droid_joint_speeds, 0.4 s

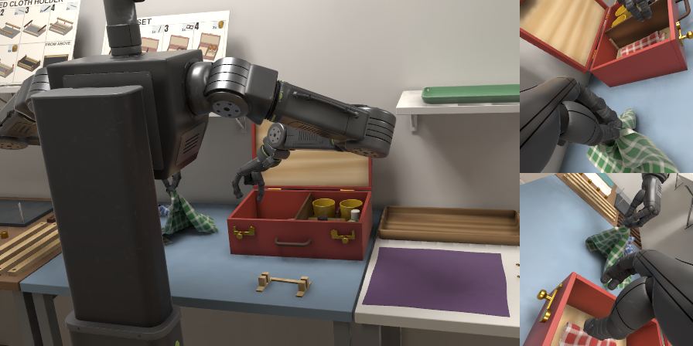R joints 43 60 -70 122 78 -44 -29, 377 -112 960, 3 9 -100, 18 98 10, 48, tips 13 9 104, 20 70 105, 5 70 105, -9 34 55, -18 32 50. L joints 48 62 -75 127 49 -45 18, 407 132 969, 3 -2 -100, -62 78 -3, 0, tips 12 -33 105, 21 -38 104, 5 -42 106, -9 -36 47, -18 -35 43. Torso joints 841. Base. Camera -985 -623 1468, 90 32 -29, 30 -95 -8

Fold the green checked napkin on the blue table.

[-0.42, 0.01, 0.09, 0.30, -0.94, 0.26, 0.86, 0.40, 0.000, 0.000, 0.000, 0.000, 0.000, 0.000, 0.000, 0.000, 0.000, 0.000, 0.000, 0.000, 0.000, 0.000, 0.000, 0.28, 0.29, 0.18, 0.23, 0.73, -0.03, -0.46, 1.00, 0.000, 0.000, 0.000, 0.000, 0.000, 0.000, 0.000, 0.000, 0.000, 0.000, 0.000, 0.000, 0.000, 0.000, 0.000, 0.000, 0.000, 0.000, 0.000]
